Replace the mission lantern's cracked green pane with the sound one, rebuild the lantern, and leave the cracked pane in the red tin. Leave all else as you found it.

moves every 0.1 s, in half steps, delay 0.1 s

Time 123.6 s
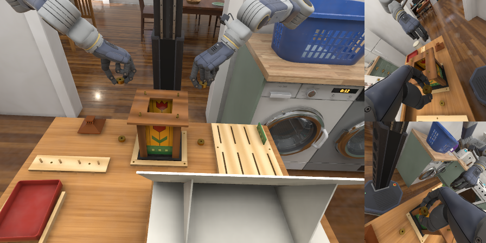C541 R452590399500600500591500542019t514530623i523563625m506564624r490543556l478542551e374540439 L523590399500600500597500526019t516470624i523436625m506437624r490457556l478458551e603545457

R471500507500534500500e477506551 L526500506500534500500
R474506507500534500500e480506551 L525504507500532500500
R479520506500532500500e487512548 L519520508500522500500
R488536508500532500500e494522546 L511538509500510500500t500486496m501504499
R500558510500530500500e502534545 L502560510501496498500
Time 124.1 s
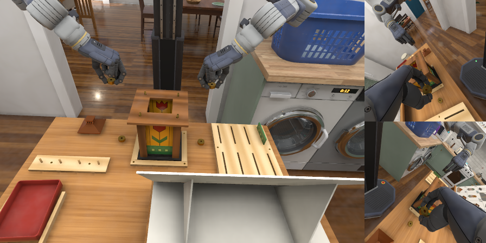C541 R445593400500600500599500510019t514530623i523563625m506564624r490543556l478542551e369543454 L529593400500600500600500500019t516470624i523436625m506437624r490457556l478458551e603545457

R507576511500530500500e510540542 L496578512501484498500
R510590510499530502500e516542541 L491590511498476499500t501485496i499510497m500505498
R511596512497528500500e521544540 L486594512497472500500t501483495i498511497m499507497
R514596514498528499500e525546538 L484596513499472502500t502481494i498512496
R516596513500528500500 L486596512500472500500t502480493m500508497
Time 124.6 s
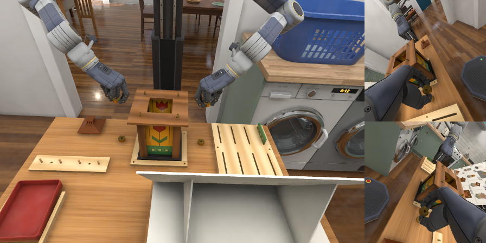C541 R447617403500600500598500482019t514530623i523563625m506564624r490543556l478542551e374555465 L527617403500600500598500518019t515470624i523436625m506437625r490457556l478458551e598556466

R512592510500524500500 L490592510498476499500
R508588506498516499500 L492588507498482499500
R503572505497508500500 L496572505
R502550504499504502500 L499550504500498500500
R500526503 L500526503
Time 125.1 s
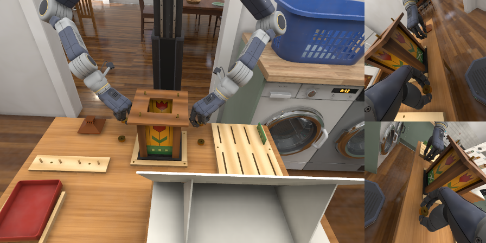C541 R450640404500600500594500466019t514530623i523563625m506564624r490543556l478542551e382565470 L525640404500600500594500534019t515470624i524436625m507436625r490457556l478458551e590565471

Lt502483495m499507498
Lt502485496i498510497m499506498
Lt502486496i499509497m500505498
hold
hold
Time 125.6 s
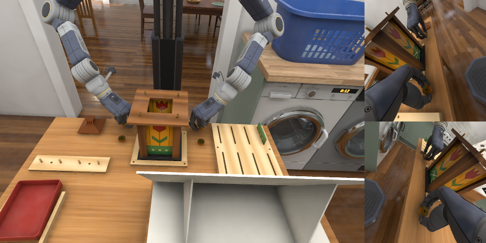C541 R450643405500600500594500465019t514530623i523563625m506564624r490543556l478542551e382565470 L525642404500600500594500534019t515471624i524437625m506437625r490457556l478458551e590565471

R500498500 L500498500
R501496498 L500496497
Rt503518494i498490497
hold
hold
